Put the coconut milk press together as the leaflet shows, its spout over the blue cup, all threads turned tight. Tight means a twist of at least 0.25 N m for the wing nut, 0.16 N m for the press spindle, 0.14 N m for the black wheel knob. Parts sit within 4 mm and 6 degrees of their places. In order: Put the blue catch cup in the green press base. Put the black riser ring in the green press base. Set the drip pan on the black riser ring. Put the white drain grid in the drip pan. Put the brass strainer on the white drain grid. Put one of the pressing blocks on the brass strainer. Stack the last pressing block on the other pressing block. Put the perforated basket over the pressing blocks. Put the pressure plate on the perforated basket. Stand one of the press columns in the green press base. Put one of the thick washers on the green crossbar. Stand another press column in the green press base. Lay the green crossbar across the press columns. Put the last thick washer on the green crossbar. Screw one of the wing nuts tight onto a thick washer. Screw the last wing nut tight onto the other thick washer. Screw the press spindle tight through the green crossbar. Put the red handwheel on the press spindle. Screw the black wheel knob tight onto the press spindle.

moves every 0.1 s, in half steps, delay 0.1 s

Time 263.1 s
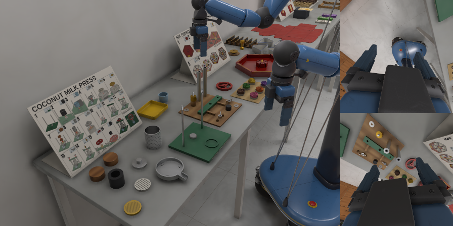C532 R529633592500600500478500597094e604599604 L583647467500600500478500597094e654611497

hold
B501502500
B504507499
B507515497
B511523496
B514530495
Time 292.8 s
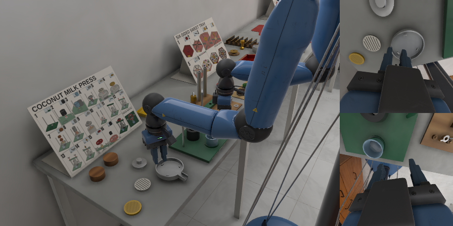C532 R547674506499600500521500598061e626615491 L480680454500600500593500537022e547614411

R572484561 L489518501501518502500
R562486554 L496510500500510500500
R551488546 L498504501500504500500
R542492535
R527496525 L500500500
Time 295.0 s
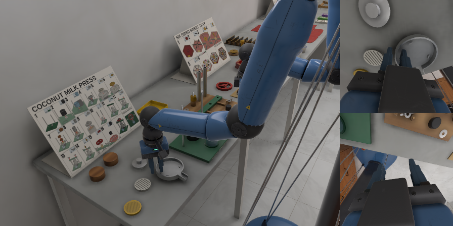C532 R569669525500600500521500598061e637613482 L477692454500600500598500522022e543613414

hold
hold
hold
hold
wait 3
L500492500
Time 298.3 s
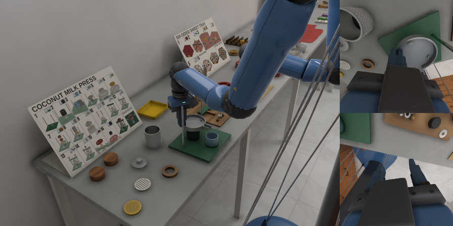C532 R569669525500600500521500598061e637613482 L502674501500600500594500535004e543609432

hold
hold
L502500499
hold
L500506500501500497500
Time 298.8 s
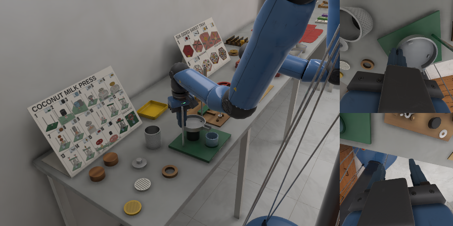C532 R569669525500600500521500598061e637613482 L502675500500600500594500535004e543609432

L499512498501498497500
L499514498
L500514500
L500512500
L500508500
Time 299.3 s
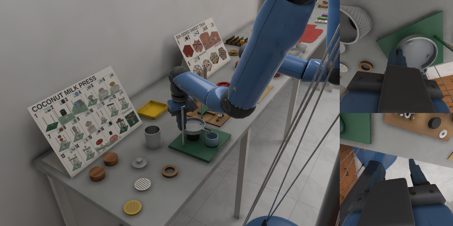C532 R569669525500600500521500598061e637613482 L502679500501600500593499536004e542609432

L500504500
hold
hold
L502502499500500500512
hold
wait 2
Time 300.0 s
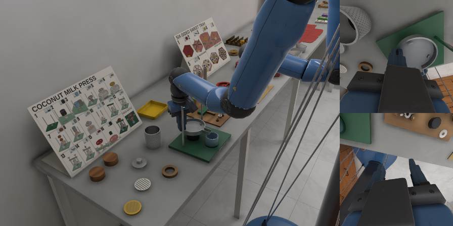C532 R569669525500600500521500598061e637613482 L502679500501600501593499536004e542609432

hold
hold
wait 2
L500492500
L497480499
L485466496495494498500
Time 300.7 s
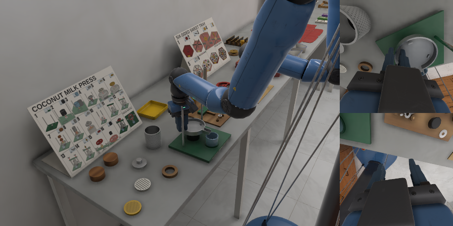C532 R569669525500600500521500598061e637613482 L502679500501600500593499536016e542609432

L469458491488486494540
L442468477488484493540
L423488455490486494540
L424502435494490496540
L434508419499494498540
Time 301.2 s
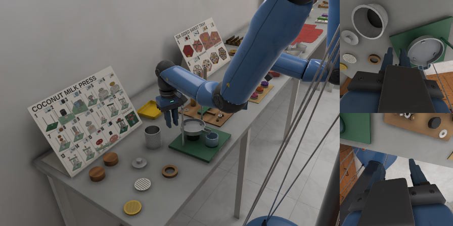C532 R569669525500600500521500598061e637613482 L490671495506600493589498546027e535606435

L447512408503498501537
L455512406504500503500
L460514404503500505500
L461518406503500505500
L463522405504502505500
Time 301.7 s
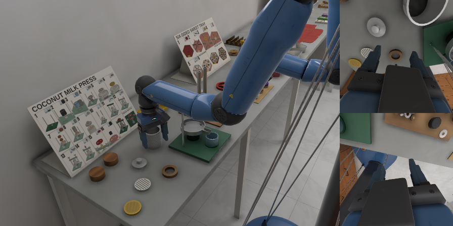C532 R569669525500600500521500598061e637613482 L475675470505600495588498548078e535609423

L465526408504502505500
L470534419
L475540430502500504500
L480538450503500505500
L488536466
